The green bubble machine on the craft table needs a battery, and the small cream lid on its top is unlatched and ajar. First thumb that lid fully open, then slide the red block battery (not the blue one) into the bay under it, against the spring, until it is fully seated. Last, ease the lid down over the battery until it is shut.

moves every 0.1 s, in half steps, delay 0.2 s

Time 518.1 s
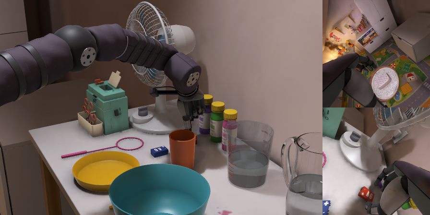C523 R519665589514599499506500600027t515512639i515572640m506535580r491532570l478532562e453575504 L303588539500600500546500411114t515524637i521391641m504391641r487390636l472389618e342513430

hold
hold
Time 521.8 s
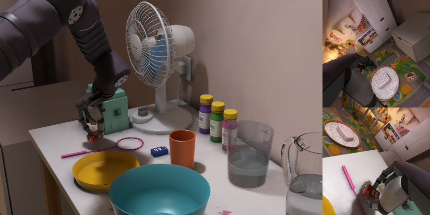C523 R444662584508599512418500557010t515524639i516560640m507538565r491537557l477535552e447548498 L303588539500600500546500411114t515524637i521391641m504391641r487390636l472389618e342513430

R439528509500466500500
R462534503498474501500
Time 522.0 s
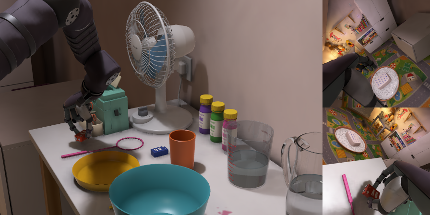C523 R435663586507599513411500546010t515524639i516560640m507538565r491537557l477535552e445550501 L303588539500600500546500411114t515524637i521391641m504391641r487390636l472389618e342513430

R483530500500484500500
R494520499
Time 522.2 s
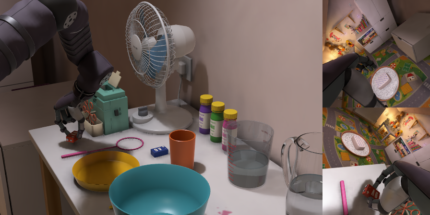C523 R430665587506599513407500537010t515524639i516560640m507538565r491537557l477535552e444553503 L303588539500600500546500411114t515524637i521391641m504391641r487390636l472389618e342513430

hold
hold
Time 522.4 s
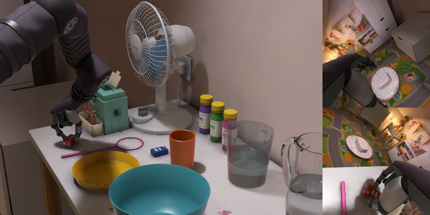C523 R429668587505599513406500533010t515524639i516560640m507538565r491537557l477535552e445555504 L303588539500600500546500411114t515524637i521391641m504391641r487390636l472389618e342513430

hold
R499498498
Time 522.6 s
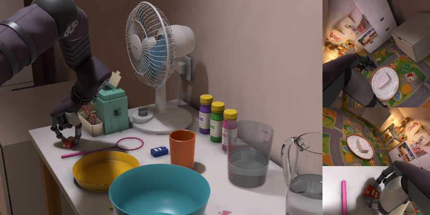C523 R429669587505599513405500533010t515524639i516560640m507538565r491537557l477535552e445555504 L303588539500600500546500411114t515524637i521391641m504391641r487390636l472389618e342513430

hold
Rt500508498i500493498l500501500
Rt500503499i500498499
R498498497500498500500t500499500i500501500l500499500
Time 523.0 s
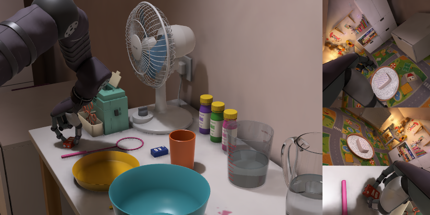C523 R429669587505599513405500533010t515524639i516560640m507538565r491537557l477535552e445556504 L303588539500600500546500411114t515524637i521391641m504391641r487390636l472389618e342513430

Rt500497500i500503500l500499500
Rt500496500i500504500
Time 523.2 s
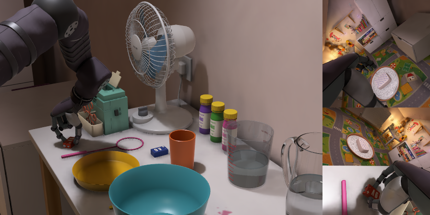C523 R429669587505599513405500533011t515523639i515561640m507538565r491537557l477536552e445556504 L303588539500600500546500411114t515524637i521391641m504391641r487390636l472389618e342513430

hold
R500496497t500497500i500501500m500499504r500498503l500499503
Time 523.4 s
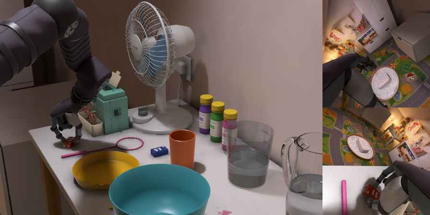C523 R429669587505599513405500532013t515522639i515562640m507538565r491537557l477534552e445556504 L303588539500600500546500411114t515524637i521391641m504391641r487390636l472389618e342513430

Ri500501500m500497508r500498506l501498505
R500494497500502500500t500494500i500506500m500497509r500498506l501497507
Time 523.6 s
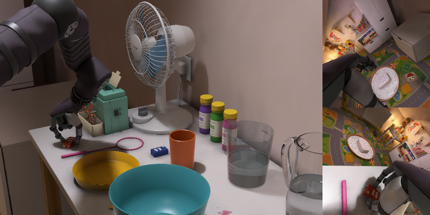C523 R429669587505599513405500532017t515519639i515565640m507538566r491537558l477534552e445556504 L303588539500600500546500411114t515524637i521391641m504391641r487390636l472389618e342513430

R499482498501512502500t500484500i500516500m500499509r500499507l500499506
R499470498501524502500m500500506r500498506l500500505
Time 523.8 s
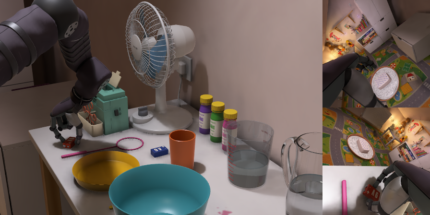C523 R429669587505599513405500532017t515518639i515566640m507535571r491535562l478533556e445556504 L303588539500600500546500411114t515524637i521391641m504391641r487390636l472389618e342513430

R499464498500536503500r500498505l500500503
R499470498498542501500m500500502r500499503
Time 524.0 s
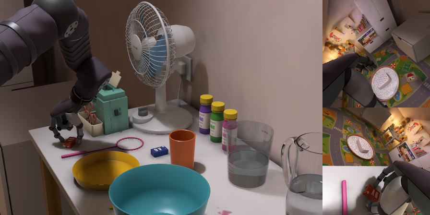C523 R429668587505599513406500535032t515508640i515576640m507535577r491534566l478532560e445554504 L303588539500600500546500411114t515524637i521391641m504391641r487390636l472389618e342513430

R500480500498546501500
R499488498498546501500
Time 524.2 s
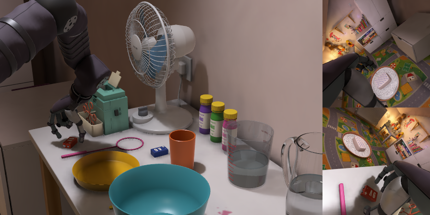C523 R429665587505599513410499544040t515503639i515581640m507535579r491532569l478532562e444550502 L303588539500600500546500411114t515524637i521391641m504391641r487390636l472389618e342513430

R502492499500548503500
R499492498500550503500
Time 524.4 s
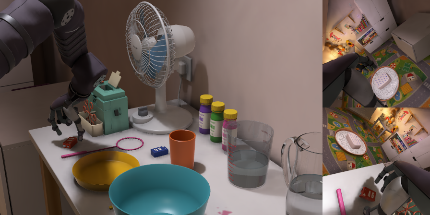C523 R429664587507599511416499555040t515503639i515581640m507535580r491532570l478532562e442547502 L303588539500600500546500411114t515524637i521391641m504391641r487390636l472389618e342513430

R500494500500552503500
R499494498500552503500
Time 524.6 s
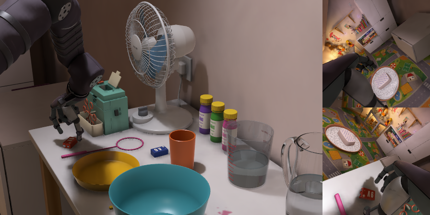C523 R429664587507599510424499566040t515503639i515581640m507535580r491532570l478532562e441545501 L303588539500600500546500411114t515524637i521391641m504391641r487390636l472389618e342513430

R500494500500550500500
R499494498500548500500
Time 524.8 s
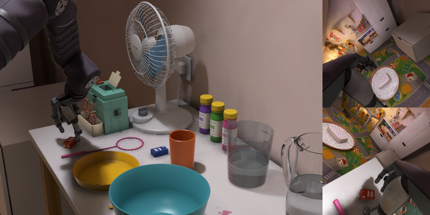C523 R429663587508599508435499576040t515503639i515581640m507535580r491532570l478532562e439542501 L303588539500600500546500411114t515524637i521391641m504391641r487390636l472389618e342513430

R498492501500546500500
R499494498500546503500
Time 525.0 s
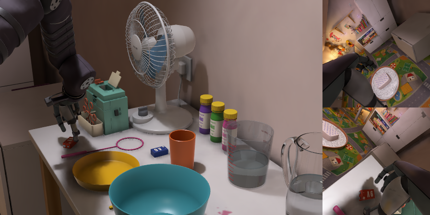C523 R429663587508599507446499584040t515503639i515581640m507535580r491532570l478532562e435540502 L303588539500600500546500411114t515524637i521391641m504391641r487390636l472389618e342513430

R499494498500548503500
R500494500498550501500
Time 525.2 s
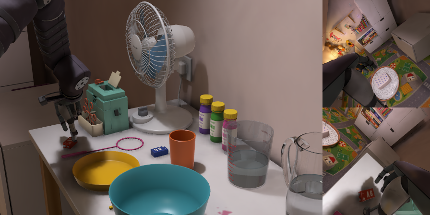C523 R429663587509599506457499590040t515503639i515581640m507535580r491532570l478532562e431538503 L303588539500600500546500411114t515524637i521391641m504391641r487390636l472389618e342513430

R500492500498552501500
R500492500498552501500
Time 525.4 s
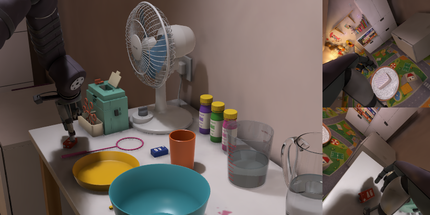C523 R429663587508600504470498595040t515503639i515581640m507535580r491532570l478532562e426537504 L303588539500600500546500411114t515524637i521391641m504391641r487390636l472389618e342513430

R502492499498550501500
R500494500500548500500
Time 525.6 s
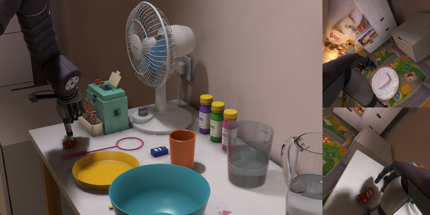C523 R429662587508600502484499599040t515503639i515581640m507535580r491532570l478532562e419535506 L303588539500600500546500411114t515524637i521391641m504391641r487390636l472389618e342513430

R500494500500548500500
R500494500500548500500
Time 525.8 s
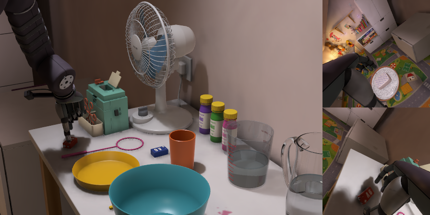C523 R429662587508600501498500600040t515503639i515581640m507535580r491532570l478532562e411535508 L303588539500600500546500411114t515524637i521391641m504391641r487390636l472389618e342513430

R500492500500544500500
R500492500500540500500
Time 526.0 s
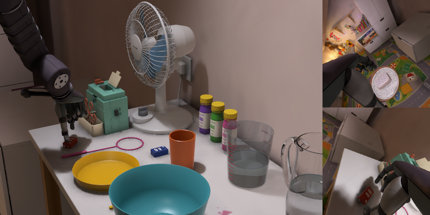C523 R429662587507600500508500600040t515503639i515581640m507535580r491532570l478532562e406535509 L303588539500600500546500411114t515524637i521391641m504391641r487390636l472389618e342513430

R500492500500528500500
hold
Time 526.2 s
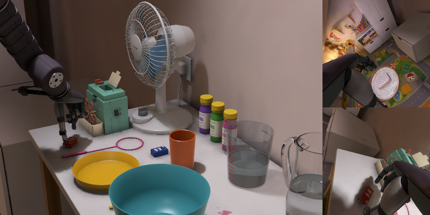C523 R429662587507600499520500598040t515503639i515581640m507535580r491532570l478532562e396536511 L303588539500600500546500411114t515524637i521391641m504391641r487390636l472389618e342513430

hold
hold
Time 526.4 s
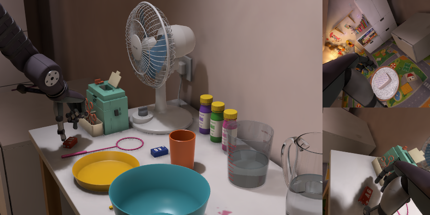C523 R429661587506600498531500595040t515503639i515581640m507535580r491532570l478532562e386539512 L303588539500600500546500411114t515524637i521391641m504391641r487390636l472389618e342513430

R500498497
hold
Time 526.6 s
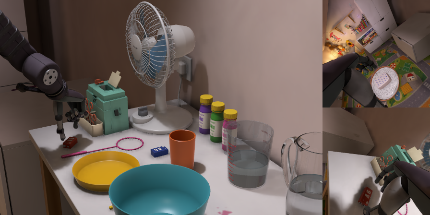C523 R429661587506600498532500595040t515503639i515581640m507535580r491532570l478532562e385539512 L303588539500600500546500411114t515524637i521391641m504391641r487390636l472389618e342513430

R499504498
R497514500
R496526498
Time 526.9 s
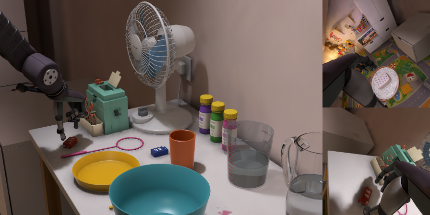C523 R429661587507600498532500595040t515503639i515581640m507535580r491532570l478532562e385540512 L303588539500600500546500411114t515524637i521391641m504391641r487390636l472389618e342513430

R499534498
R500534497
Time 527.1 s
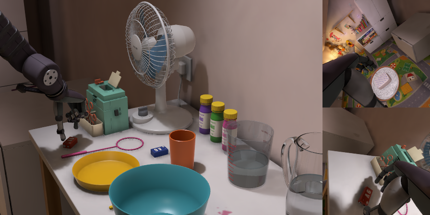C523 R429663587507600498532500595040t515503639i515581640m507535580r491532570l478532562e385541513 L303588539500600500546500411114t515524637i521391641m504391641r487390636l472389618e342513430

R499528498
hold
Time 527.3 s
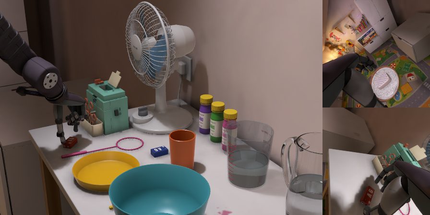C523 R429666587507600498532500595040t515503639i515581640m507535580r491532570l478532562e386542514 L303588539500600500546500411114t515524637i521391641m504391641r487390636l472389618e342513430

R499506498
hold
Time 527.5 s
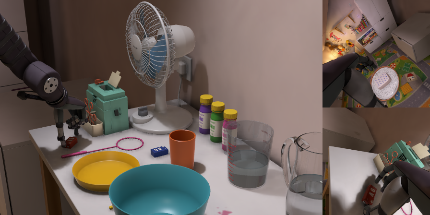C523 R429668587506600498532500595040t515503639i515581640m507535580r491532570l478532562e387544515 L303588539500600500546500411114t515524637i521391641m504391641r487390636l472389618e342513430

hold
Rt500511500i500488500
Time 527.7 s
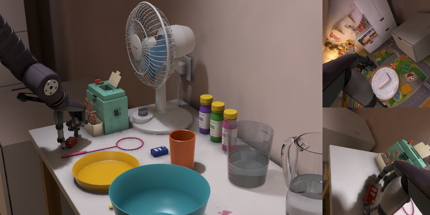C523 R429669588507600498532500595040t515503639i515581640m507535580r491532570l478532562e387544515 L303588539500600500546500411114t515524637i521391641m504391641r487390636l472389618e342513430

hold
Ri500488500
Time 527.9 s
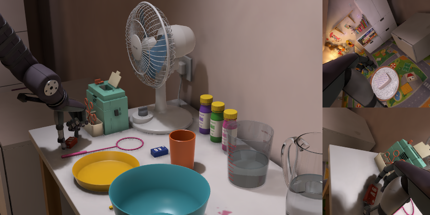C523 R429669587507600498532500595040t515503639i515581640m507535580r491532570l478532562e388544515 L303588539500600500546500411114t515524637i521391641m504391641r487390636l472389618e342513430

Rt500504500i500496500
Rt500494500i500498499
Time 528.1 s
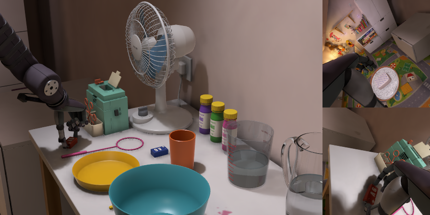C523 R429669587507600498532500595026t515511639i515571640m507535580r491532570l478532562e388544515 L303588539500600500546500411114t515524637i521391641m504391641r487390636l472389618e342513430

Rt500498500i500495498m500500498r500500498l500500498
Rt501504500i501491498m500500496r500500496l500500497
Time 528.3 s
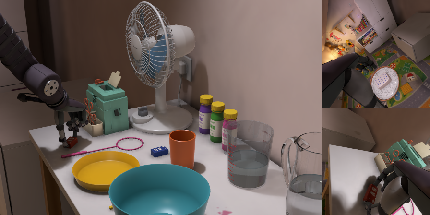C523 R429669587507600498532500595026t515512640i515570641m507535580r491532570l478532562e388544515 L303588539500600500546500411114t515524637i521391641m504391641r487390636l472389618e342513430

Rt501509499i501490498
Rt501510499i501490498m500500496r500501496l500501497
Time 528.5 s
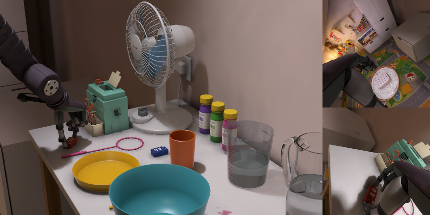C523 R429669587507600498532500595027t515509640i515567639m507535578r491532568l478532561e388544515 L303588539500600500546500411114t515524637i521391641m504391641r487390636l472389618e342513430

Rt500510499i500489498m500500496r500501496l500501497
Ri501489498m500500496l500501497
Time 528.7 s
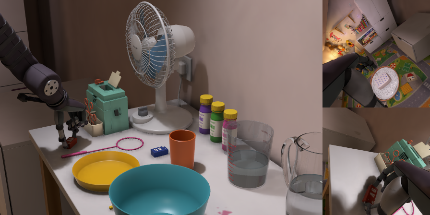C523 R429669587507600498532500595025t515510640i515566640m507535575r491533566l478532559e388544515 L303588539500600500546500411114t515524637i521391641m504391641r487390636l472389618e342513430

Rm500500496r500501497l500501497
Rm500500496r500501497l500501497
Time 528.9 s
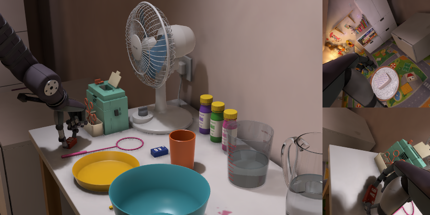C523 R429669587507600498532500595025t515510640i515566640m507535573r491533563l478533557e388544515 L303588539500600500546500411114t515524637i521391641m504391641r487390636l472389618e342513430

hold
R499496498m500501497r500501497l499501498
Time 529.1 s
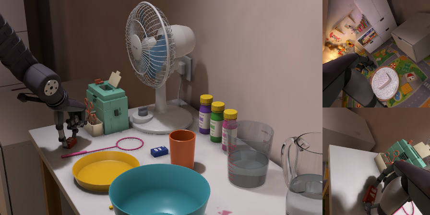C523 R429669588507600498532500595025t515510640i515565640m507535570r491534561l478533555e388544515 L303588539500600500546500411114t515524637i521391641m504391641r487390636l472389618e342513430

R498480497
R498458497
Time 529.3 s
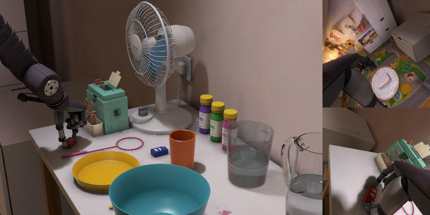C523 R429669587507600498532500595026t515510640i515565640m507535568r491535560l478534554e388544515 L303588539500600500546500411114t515524637i521391641m504391641r487390636l472389618e342513430

R499426498m500502498r500501499l500501499
R500400500
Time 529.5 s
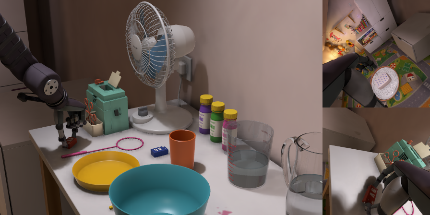C523 R429667587506600498532500595026t515510640i516565640m507536567r491535558l477534553e387542514 L303588539500600500546500411114t515524637i521391641m504391641r487390636l472389618e342513430

R504382502500496500500
R508374507503492500500e480444457
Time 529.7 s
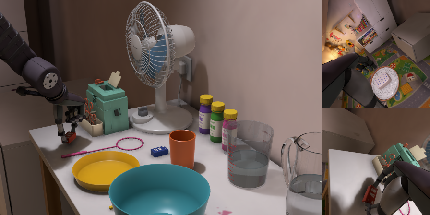C523 R429660588507600498532500595027t515510640i516565640m507538566r491536558l477535552e384539512 L303588539500600500546500411114t515524637i521391641m504391641r487390636l472389618e342513430

R516384518504482499500
R523398530507472500500
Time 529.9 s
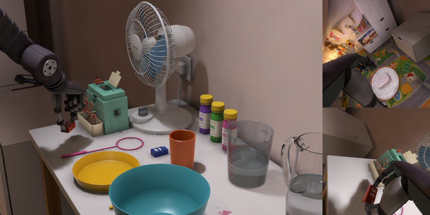C523 R429650588507600498531499595027t515510640i516565640m507538565r491536558l477535552e382534508 L303588539500600500546500411114t515524637i521391641m504391641r487390636l472389618e342513430

R533416543508462501500
R541428551511456502500
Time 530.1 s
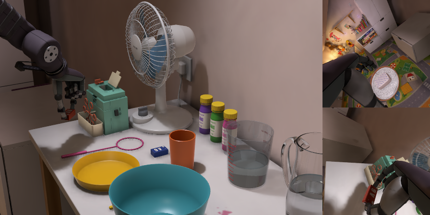C523 R431642590507600501525498597027t515510640i516565640m507538565r491536558l477535552e385530505 L303588539500600500546500411114t515524637i521391641m504391641r487390636l472389618e342513430

R545434556514452502500
R547434559516452501500
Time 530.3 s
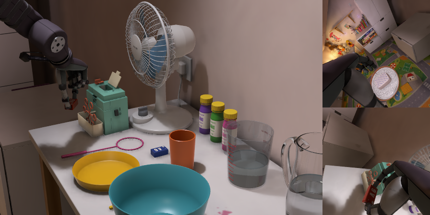C523 R433637593506600502516497599027t515510640i516565640m507538565r491536558l477535552e389528504 L303588539500600500546500411114t515524637i521391641m504391641r487390636l472389618e342513430

R546434558516452501500
R543436557514452502500
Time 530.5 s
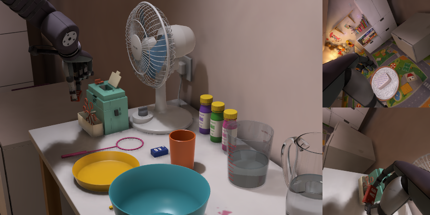C523 R437632599505600508500492600027t515510640i516565640m507538565r491536558l477535552e404527503 L303588539500600500546500411114t515524637i521391641m504391641r487390636l472389618e342513430

R546440558515452504500
R547442559515452504500
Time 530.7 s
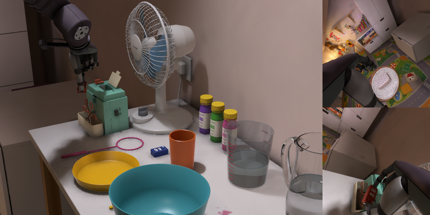C523 R441627605504599512487489598027t515510640i516565640m507538565r491536558l477535552e412528502 L303588539500600500546500411114t515524637i521391641m504391641r487390636l472389618e342513430

R549450561515452504500
R547460559514454502500
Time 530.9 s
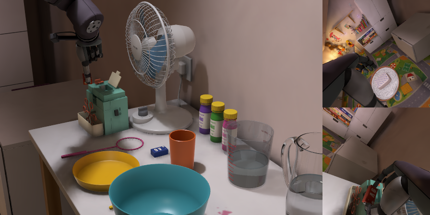C523 R445622610501599516474485595027t515510640i516565640m507538565r491536558l477535552e418532504 L303588539500600500546500411114t515524637i521391641m504391641r487390636l472389618e342513430

R543488553512460503500
R538516544511468502500
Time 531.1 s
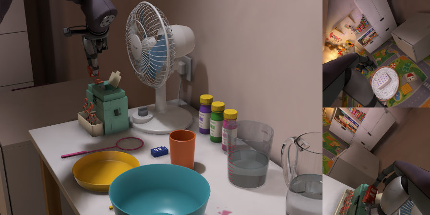C523 R448618615498598519462482590027t515510640i516565640m507538565r491536558l477535552e423538507 L303588539500600500546500411114t515524637i521391641m504391641r487390636l472389618e342513430

R529546528507480502500
R519564516
